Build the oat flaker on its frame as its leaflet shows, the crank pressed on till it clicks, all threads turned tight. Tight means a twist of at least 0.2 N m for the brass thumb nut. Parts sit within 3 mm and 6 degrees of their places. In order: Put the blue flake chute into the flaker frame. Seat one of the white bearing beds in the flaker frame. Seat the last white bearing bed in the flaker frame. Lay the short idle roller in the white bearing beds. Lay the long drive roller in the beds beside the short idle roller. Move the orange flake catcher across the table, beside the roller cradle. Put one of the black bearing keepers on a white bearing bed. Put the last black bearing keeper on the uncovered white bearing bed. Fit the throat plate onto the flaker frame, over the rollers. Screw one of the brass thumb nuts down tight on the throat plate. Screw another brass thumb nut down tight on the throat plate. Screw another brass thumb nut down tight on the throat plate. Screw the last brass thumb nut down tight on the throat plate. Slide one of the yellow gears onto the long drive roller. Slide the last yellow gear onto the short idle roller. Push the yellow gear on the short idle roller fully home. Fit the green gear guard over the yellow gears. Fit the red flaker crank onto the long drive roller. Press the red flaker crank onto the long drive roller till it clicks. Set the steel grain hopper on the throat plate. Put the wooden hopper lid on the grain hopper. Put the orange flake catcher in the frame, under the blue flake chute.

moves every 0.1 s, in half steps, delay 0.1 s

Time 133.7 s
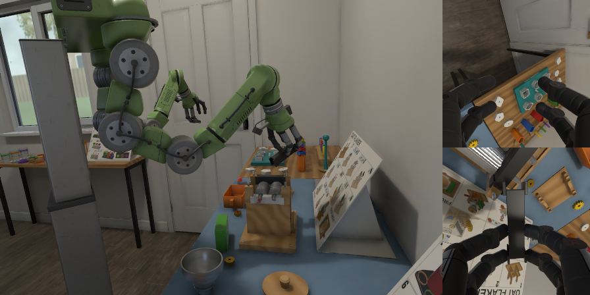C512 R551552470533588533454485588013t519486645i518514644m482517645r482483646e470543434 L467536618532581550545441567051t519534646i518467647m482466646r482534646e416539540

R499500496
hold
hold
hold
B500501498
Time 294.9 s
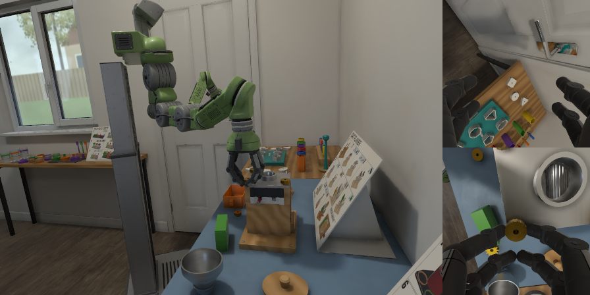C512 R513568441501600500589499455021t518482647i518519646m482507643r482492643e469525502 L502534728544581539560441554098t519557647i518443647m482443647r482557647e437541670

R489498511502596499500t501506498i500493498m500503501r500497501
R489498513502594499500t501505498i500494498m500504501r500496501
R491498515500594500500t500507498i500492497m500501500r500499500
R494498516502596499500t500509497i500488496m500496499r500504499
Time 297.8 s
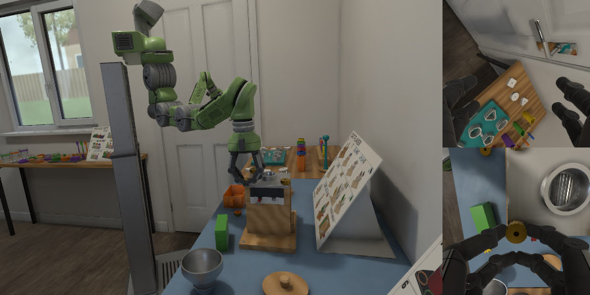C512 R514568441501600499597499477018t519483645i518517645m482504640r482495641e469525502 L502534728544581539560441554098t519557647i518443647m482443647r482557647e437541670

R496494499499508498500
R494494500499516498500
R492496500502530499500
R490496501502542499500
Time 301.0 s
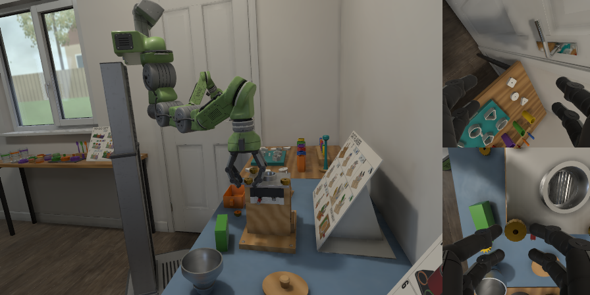C512 R514568441502600499597498477033t518476646i518524647m482524646r482476647e469526502 L502534728544581539560441554098t519557647i518443647m482443647r482557647e437541670

R497498503
Rt500504500i500495500r500505500
Rt500504500i500496500m500496500r500504500
Rt500503499i500494498m500494498r500506498
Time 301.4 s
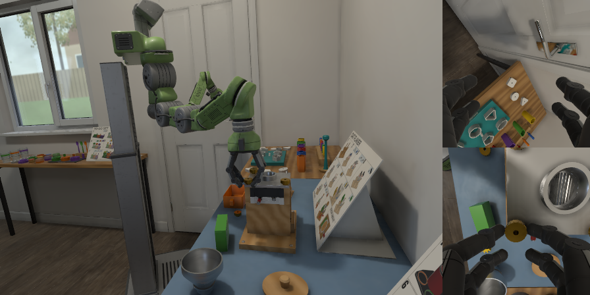C512 R514568441502600499597498477025t518480646i518520647m482519646r482481647e469526502 L502534728544581539560441554098t519557647i518443647m482443647r482557647e437541670

Rt500516494i500476490m500477490r500523490
Rt500527486i500461477m500463478r500537478
Rt500531483i500458473m500465476r500535476
Rt500531482i500457471m500470479r500530479
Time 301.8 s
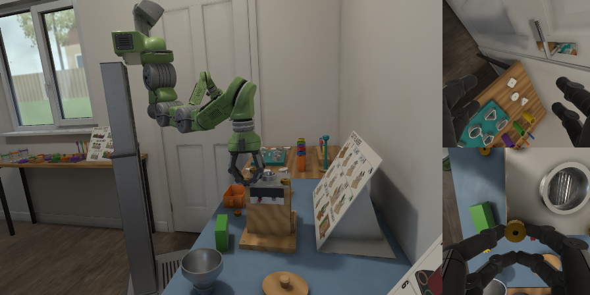C512 R514568441502600499597498477019t518482646i518517646m482505641r482495641e469526502 L502534728544581539560441554098t519557647i518443647m482443647r482557647e437541670

Rt500531482r500530479
R498496501500504500500
R496496501500512500500i500456471
R495496503500524500500
R493496504500538500500
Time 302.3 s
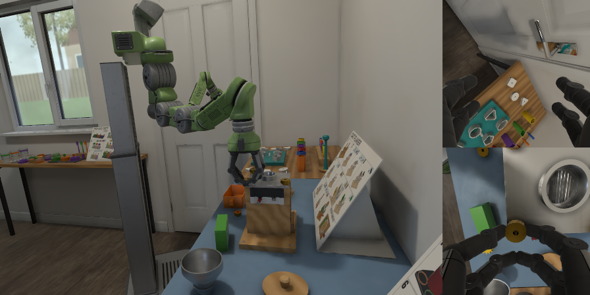C512 R514568441502600499596498471018t518483645i518517646m482505641r482495641e469526502 L502534728544581539560441554098t519557647i518443647m482443647r482557647e437541670

R491496504502548499500
R491496504502552499500
R491496504500552500500
R491496506500554500500
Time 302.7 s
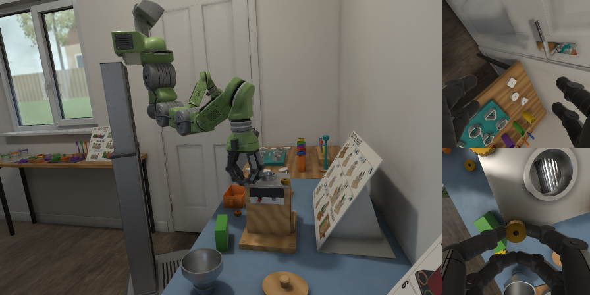C512 R512568442501600500581499442018t517483645i518517646m482505641r482495641e469528502 L502534728544581539560441554098t519557647i518443647m482443647r482557647e437541670

R493496506502542499500
R494496502500522500500
hold
hold
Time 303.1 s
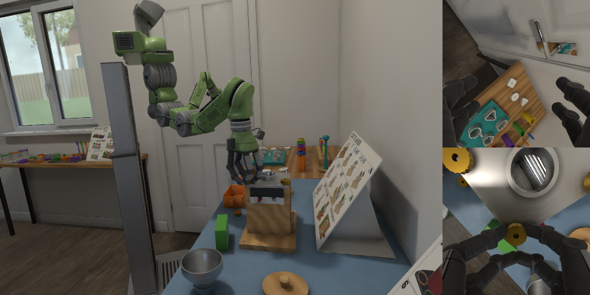C512 R512568443501600500565499424017t518484645i518516645m482505641r482495641e468530503 L502534728544581539560441554098t519557647i518443647m482443647r482557647e437541670

Rt501523488i500466480m500477485r500523485
Rt500508497i500487495m500491496r500509496
Rt500499500i500500501m500500501r500500501
Ri500501500m500501500r500499500
Rt500499499i500501499m500501499r500499499
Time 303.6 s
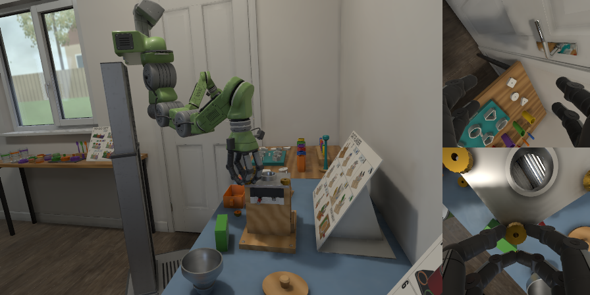C512 R512568443502600500565499424021t518481645i518518647m482506642r482494642e468530503 L502534728544581539560441554098t519557647i518443647m482443647r482557647e437541670

Rt500499500i500501499m500501499r500499499
Rt500496500i500504499m500507501r500493501
Rt500493501i500505500m500512503r500488503
Rt500493501m500513504r500487504
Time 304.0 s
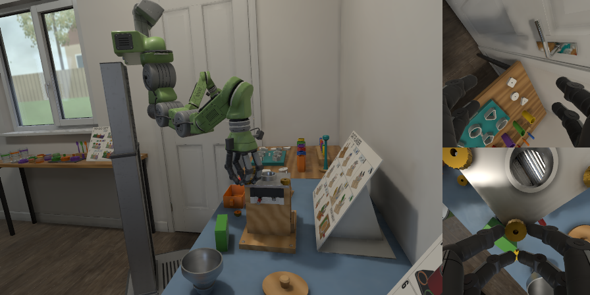C512 R511568442501600500565499424027t518478645i518521646m482510642r482490642e468530502 L502534728544581539560441554098t519557647i518443647m482443647r482557647e437541670

Rt500497501m500511503r500489503
R497496503t500501501i500501501m500507502r500493502e499492502 Le500502500
R496490501
R496480501m500502501r500498501
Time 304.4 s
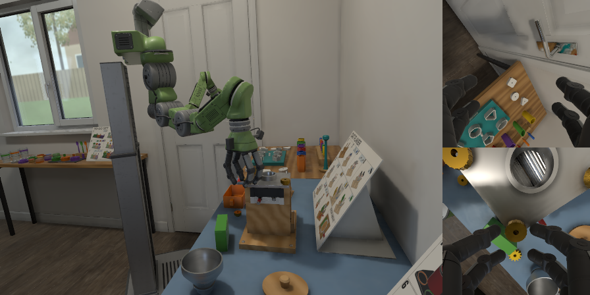C512 R512568443501600500565499424035t518474646i518525646m482523646r482477646e468529503 L502534728544581539560441554098t519557647i518443647m482443647r482557647e437542670

R497464503
R499452502m500501501
R499458502r500499500
R496472501
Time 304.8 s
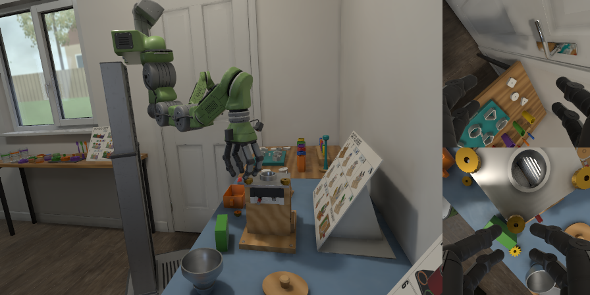C512 R512560443502600499565498424034t518475647i518525647m482525647r482476647e468525502 L502534728544581539560441554098t519557647i518443647m482443647r482557647e437542670

R496484501
hold
hold
hold
R495500505500492500500t500505500i500495500m500495500r500505500
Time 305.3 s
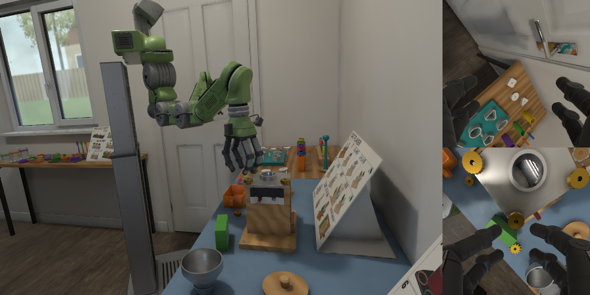C512 R511558443501600500565499424034t518475647i518525647m482525647r482475647e469522502 L502534728544581539560441554098t519557647i518443647m482443647r482557647e437542670

R492500510500482500500
R488502518500464500500t500503499i500495499m500494499r500505499
R484504525500448500500t501514495i500480492m500479492r500519493
R480506532498434501500t501500500i500499500m500499500r500501500
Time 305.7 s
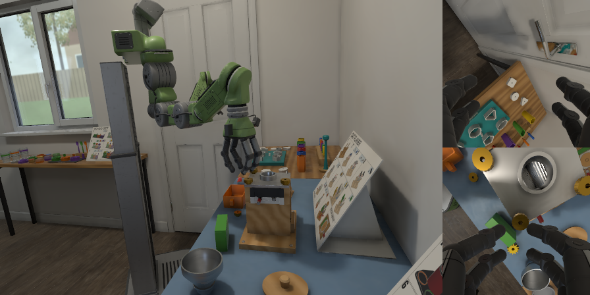C512 R510558444501600500575499434025t518480646i518521647m482520647r482479646e467522504 L502534728544581539560441554098t519557647i518443647m482443647r482557647e437542670

R478508535498424501500m500504501
R479508537500420500500
R476508535501418502500
R476510535501420502500
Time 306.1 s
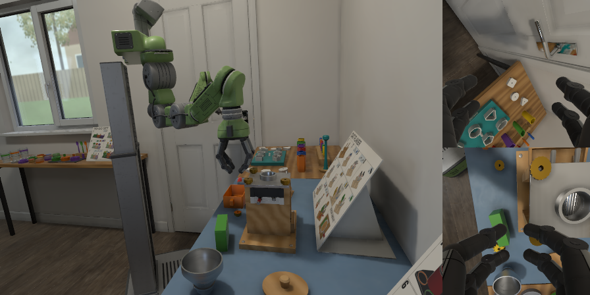C512 R507560451502600499598498480022t519481646i518518646m482518646r482482646e463523511 L502534728544581539560441554098t519557647i518443647m482443647r482557647e437542670

R476510535501420502500i500501500
R479508537501420502500
R479508537501418502500
R476508535500418500500e481514530
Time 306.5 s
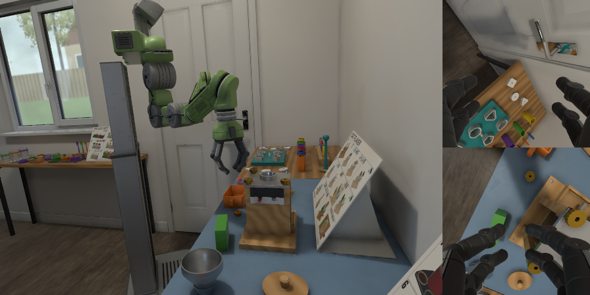C512 R502562458501600499593499537024t519480646i518520647m482519646r482481646e458522518 L502534728544581539560441554098t519557647i518443647m482443647r482557647e437542670

R476508535500420500500e480526528 Le503502503
R476510535501420502500
R478508535501418502500
R478510535501418502500
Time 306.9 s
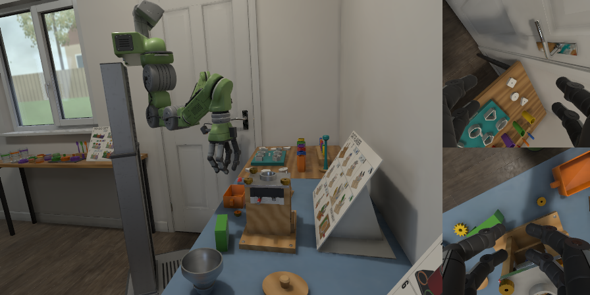C512 R498564466501600499557500582024t519480646i518520646m482519646r482481646e453526525 L502534728544581539560441554098t519557647i518443647m482443647r482557647e438542670

R479510537500420500500
R481512536500420500500
R486518533501418502500
R496526530501418502500
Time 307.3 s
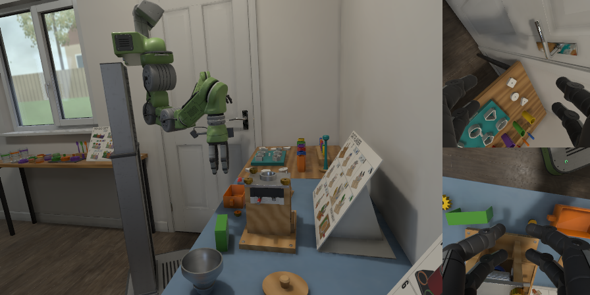C512 R494566473501600499502501600024t519480646i518520646m482519646r482481646e449529531 L502534728544581539560441554098t519557647i518443647m482443647r482557647e438542670

R505534528501418502500
R517544525500420500500
R525554522502420499500
R534562520502420499500
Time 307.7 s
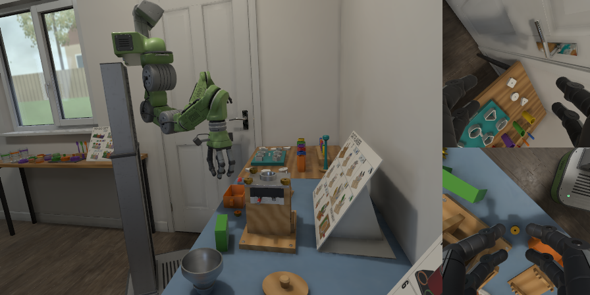C512 R495573479500600500446500584024t519480646i518520646m482519646r482481646e447532536 L502534728544581539560441554098t519557647i518443647m482443647r482557647e438542670

R540568516500420500500
R541572514499426498500
R535572514499436498500
R521566509499460498500
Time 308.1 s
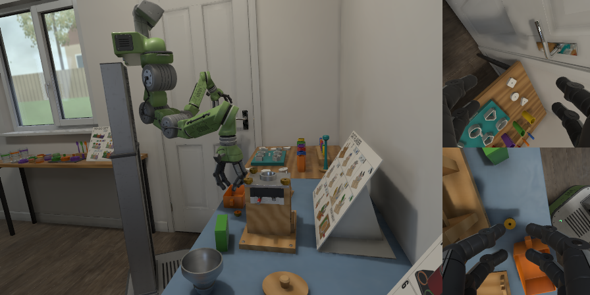C512 R503588483499600501409499542024t519480646i518520646m482519646r482481646e449536536 L502534728544581539560441554098t519557647i518443647m482443647r482557647e438542670

R509556504499482498500
R500534500
hold
hold
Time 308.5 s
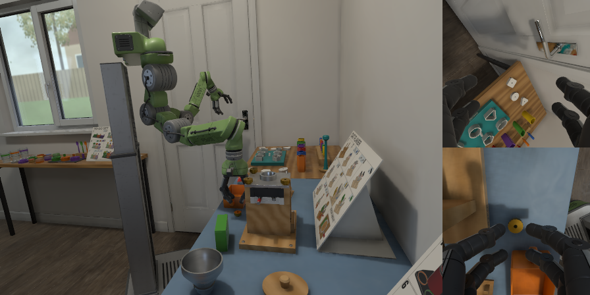C512 R506599484499600501403499524024t519480646i518520646m482519646r482481646e450541536 L502534728544581539560441554098t519557647i518443647m482443647r482557647e438542670

hold
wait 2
R498500499
hold
R499500498
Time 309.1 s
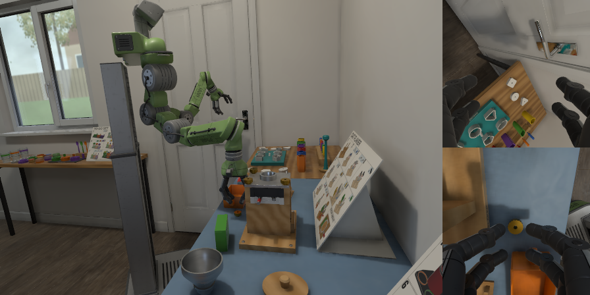C512 R506599484500600500403500524024t519480646i518520646m482519646r482481646e450541536 L502534728544581539560441554098t519557647i518443647m482443647r482557647e438542670

R499498498
hold
hold
R498520499
R498542499e499508502
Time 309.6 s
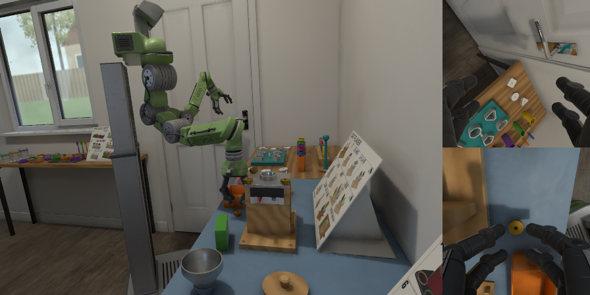C512 R506599483500600500403500524024t519480646i518520646m482519646r482481646e450541536 L502534728544581539560441554098t519557647i518443647m482443647r482557647e438542670

R498552499
R499548498498500499500t500503500i500497500m500498500r500502500
R498538501t500505500i500495500m500496500r500504500
R499526502
